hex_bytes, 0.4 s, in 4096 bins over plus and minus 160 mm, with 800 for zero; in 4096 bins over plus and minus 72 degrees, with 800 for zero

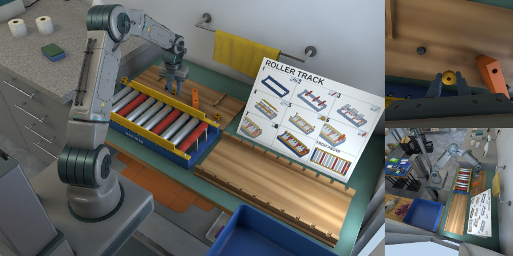R -63 855 1085, 1 100 1, 94 0 -34, 29. Base. Camera 912, 1 70 71, 100 -1 0

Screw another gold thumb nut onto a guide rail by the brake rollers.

642A77521808801378FFD800800800
